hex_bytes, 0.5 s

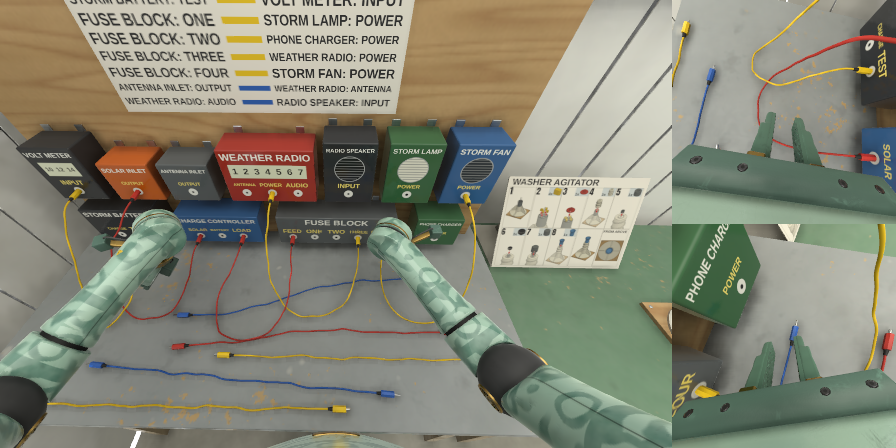R 216 592 403, 51 81 28, 48 0 -88, 26. L -443 545 333, -57 82 7, 11 -1 99, 23. Base. Head 0 47. Camera 1477, 0 74 68, 100 0 0

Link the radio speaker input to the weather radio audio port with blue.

8C28AB9016A67F99E0C254D768F8939C981D569C96800800800800800
